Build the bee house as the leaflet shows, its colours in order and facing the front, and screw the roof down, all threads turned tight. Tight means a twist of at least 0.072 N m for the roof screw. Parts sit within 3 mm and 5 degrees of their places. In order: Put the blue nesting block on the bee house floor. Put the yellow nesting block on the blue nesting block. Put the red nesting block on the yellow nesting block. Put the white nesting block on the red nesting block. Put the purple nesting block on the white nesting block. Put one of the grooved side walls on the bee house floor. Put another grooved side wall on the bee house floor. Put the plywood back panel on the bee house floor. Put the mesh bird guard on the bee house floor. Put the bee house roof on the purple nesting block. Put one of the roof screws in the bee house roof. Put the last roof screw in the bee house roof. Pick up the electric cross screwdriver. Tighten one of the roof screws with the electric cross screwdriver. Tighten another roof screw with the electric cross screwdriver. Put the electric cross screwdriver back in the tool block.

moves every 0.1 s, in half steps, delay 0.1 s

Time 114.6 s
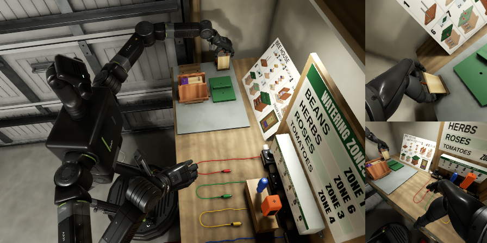C554 R481685334483587547594500534096t515488623i521606624m504606625r487607622l472604602e421676247 L541721522499599514400500492047t515496624i515411625m506456574r490460566l479461560e440666507

Lt500499500i500501500
Lt500493500i500508500m500500499r500500499l500500499
Lt501486500i501514500m500500497r500500497l500500497
Lt501481499i501519499l501500497
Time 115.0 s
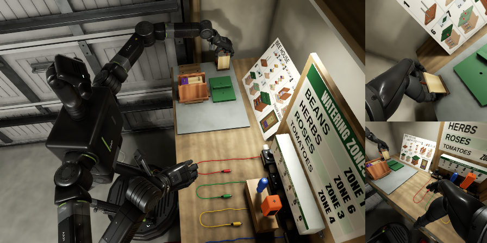C554 R481685334483587547594500534096t515488623i521606624m504606625r487607622l472604602e421676247 L541721522499599514400500492042t515493624i515414625m506456574r490460565l479461559e440666507

Lm500500497r500500497
Lt500481498i501518498m500500497r500500497l501499498
Lm500500497l501499498
Lm500500497r500500497l500500498
Lt501481499m500500497r500500497l500500498
